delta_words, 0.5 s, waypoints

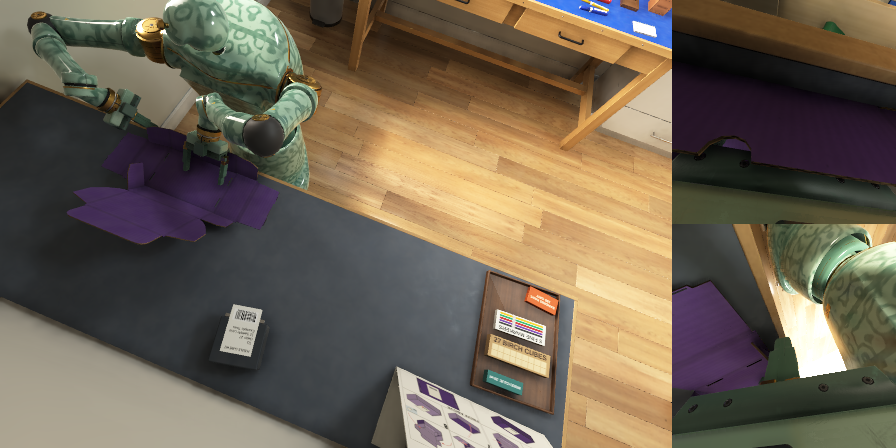R -491 937 704, 56 82 5, 34 -29 90, 0. L -317 961 556, -22 80 -56, 93 0 -37, 109. Base. Camera 1780, 10 92 38, 99 -10 0

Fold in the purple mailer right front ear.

R right 47 up 8 near 79 tipnear 9 tipleft 3 L down 9 near 3 tipaway 1 ccw 1 tipright 1 open 1 B500500500
